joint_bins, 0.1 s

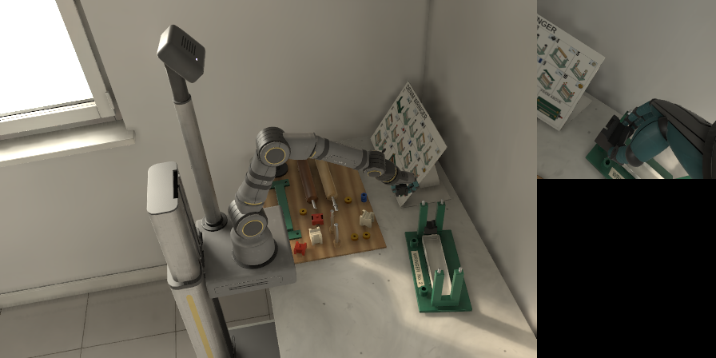R joints -10 17 -10 104 28 23 -10, 561 63 995, 2 26 -97, 100 -9 -1, 31, tips 13 15 105, 17 59 105, 3 59 105. Torso joints 540. Base. Camera 102 -1190 2283, 2 74 -67, 98 -14 -12

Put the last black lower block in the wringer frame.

117 131 110 124 113 129 159 52 128 128 128 128 128 128 128 128 128 128 128 128 128
